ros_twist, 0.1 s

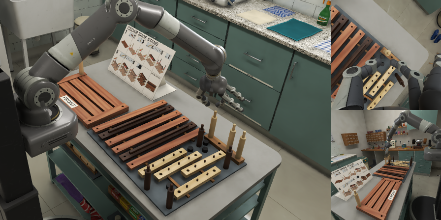R 743 -220 240, 30 9 -95, 57 -82 11, 22, tips 0 -24 175, 30 125 157, 0 21 178, -30 125 157. Base. Camera -329 -988 1131, 57 57 -59, 74 -67 8

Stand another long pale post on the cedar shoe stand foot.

twist: {linear: {x: 0.045, y: -0.229, z: 0.000}, angular: {x: 0.03, y: 0.05, z: -0.18}}
gripper: {position: 0.022}
thumb: {thumb_x: 0.000, thumb_y: 0.000, thumb_z: 0.000}
index: {index_x: 0.000, index_y: 0.000, index_z: 0.000}
middle: {middle_x: 0.000, middle_y: 0.000, middle_z: 0.000}
ring: {ring_x: 0.000, ring_y: 0.000, ring_z: 0.000}
cmd_vel: {linear: {x: 0.000, y: 0.000}, angular: {z: 0.00}}
